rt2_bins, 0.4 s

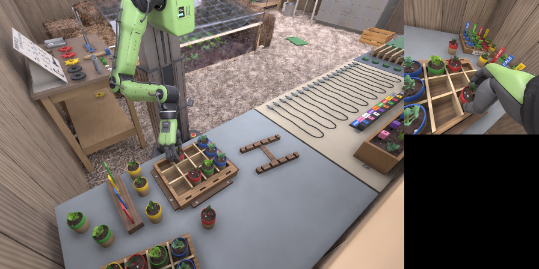R 453 -357 889, 15 10 -98, 54 -84 0, 40, tips 15 19 124, 24 74 125, 6 74 125, -10 43 56. Base. Camera 892 -649 1485, -52 50 -69, 71 71 -2

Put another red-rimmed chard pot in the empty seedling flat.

0 128 128 128 128 128 128 145 128 120 129 129 133 128 128 132 129 128 128 128 128 128 128
